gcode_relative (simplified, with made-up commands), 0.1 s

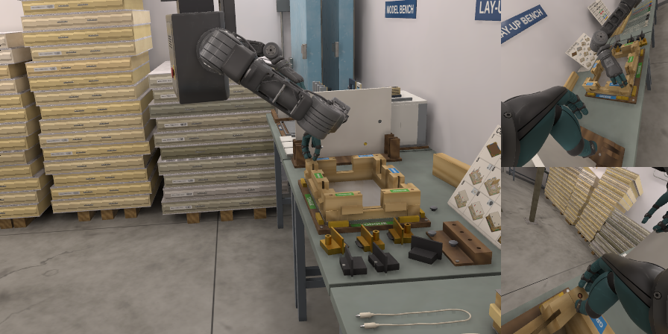R 398 69 124, -7 4 -100, -35 94 6, 24, tips 15 27 123, 24 66 125, 6 66 125, -10 40 65. L 412 335 297, 0 0 -100, -64 77 0, 53, tips 15 -13 124, 23 -80 125, 6 -81 126, -10 -40 66. Base. Camera -177 -1660 657, 18 94 -30, 98 -21 -6

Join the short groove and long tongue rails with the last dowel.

T1 G91 G1 X0.0 Y0.0 Z0.0 A0.0 B0.0 C0.0 S31.9
T2 G91 G1 X0.0 Y0.0 Z0.0 A0.0 B0.0 C0.0 S52.4
